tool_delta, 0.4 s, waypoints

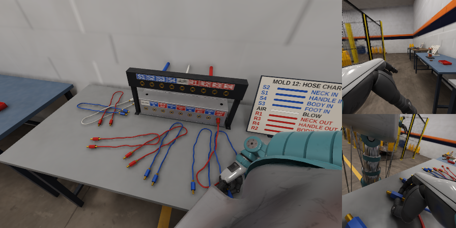R 231 630 213, 0 89 -46, -99 -8 -15, 3, tips 18 33 106, 18 60 108, 6 43 67. L -588 385 -141, -30 70 65, 95 25 16, 72, tips 15 12 123, 16 -106 124, 6 -44 74. Base. Head -42 42. Camera 1449, 0 67 74, 100 0 0

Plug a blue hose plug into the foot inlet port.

R504501493500500500497t503523485i505477484m500500497 L500500501499500500500t500500500i500500500m500500500 B500500500 E500500
